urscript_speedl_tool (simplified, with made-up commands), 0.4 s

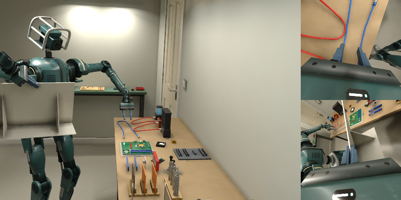R -543 273 1400, 54 61 59, 31 51 -81, 3. L -146 661 2190, 14 86 -49, -96 0 -27, 40. Base. Camera 740, 1 23 97, 100 -5 0

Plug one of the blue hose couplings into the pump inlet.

right: speedl(in_tool([0.000, 0.000, 0.000, 0.00, 0.00, 0.00]), a=5)
right: rq_move(255)
left: speedl(in_tool([0.186, -0.075, 0.120, 0.17, 0.11, -0.29]), a=5)
left: rq_move(162)
set_base([0.000, 0.000, 0.000])
